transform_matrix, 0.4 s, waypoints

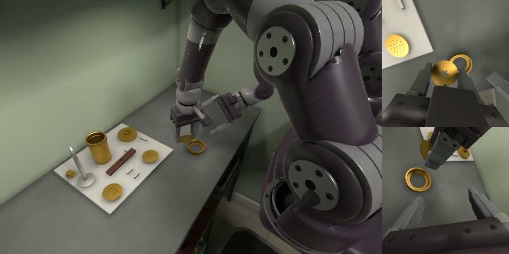R 432 -86 93, 60 50 -62, 75 -10 65, 92. L 444 26 84, 6 -2 -100, -40 -92 -1, 55. Base. Camera 111 437 575, 46 -61 -65, -78 -63 4
right matrix: -0.268 0.752 0.602 0.432 0.860 -0.096 0.502 -0.086 0.435 0.652 -0.621 0.093; gripper: 0.092
left matrix: 0.916 -0.396 0.065 0.444 -0.396 -0.918 -0.020 0.026 0.067 -0.007 -0.998 0.084; gripper: 0.055
base: 0.000 0.000 0.000

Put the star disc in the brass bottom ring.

right matrix: 0.178 0.800 0.574 0.382 0.386 -0.593 0.707 -0.075 0.905 0.096 -0.414 0.067
left matrix: 0.871 -0.491 -0.006 0.431 -0.491 -0.871 0.003 -0.015 -0.007 0.000 -1.000 0.080; gripper: 0.045
